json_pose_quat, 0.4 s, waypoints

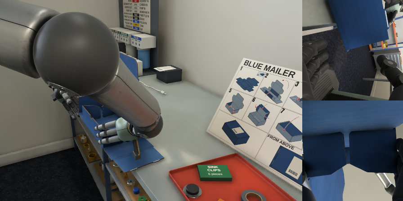R 502 -83 849, -1 86 -51, -100 -1 0, 126, tips 0 -89 137, 23 75 145, 0 76 144, -23 77 144. L 406 223 827, 21 -90 -38, -36 -43 83, 84, tips 0 52 145, 23 -50 147, 0 -50 147, -23 -51 147. Base. Camera 254 -783 1265, 43 82 -39, 89 -46 0
{"right": {"position": [0.502, -0.083, 0.849], "rotation": [0.347, -0.618, 0.610, 0.355], "gripper": 0.126, "thumb": [0.000, -0.089, 0.137], "index": [0.023, 0.075, 0.145], "middle": [0.000, 0.076, 0.144], "ring": [-0.023, 0.077, 0.144]}, "left": {"position": [0.406, 0.223, 0.827], "rotation": [0.524, 0.824, -0.097, 0.191], "gripper": 0.084, "thumb": [0.000, 0.052, 0.145], "index": [0.023, -0.050, 0.147], "middle": [0.000, -0.050, 0.147], "ring": [-0.023, -0.051, 0.147]}, "base": [0.000, 0.000, 0.000]}

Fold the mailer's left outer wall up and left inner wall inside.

{"right": {"position": [0.503, -0.083, 0.849], "rotation": [0.348, -0.618, 0.610, 0.354], "thumb": [0.000, -0.082, 0.141], "index": [0.023, 0.070, 0.147], "middle": [0.000, 0.078, 0.144], "ring": [-0.023, 0.079, 0.143]}, "left": {"position": [0.407, 0.193, 0.829], "rotation": [0.524, 0.825, -0.093, 0.192], "gripper": 0.085, "index": [0.023, -0.051, 0.147]}}
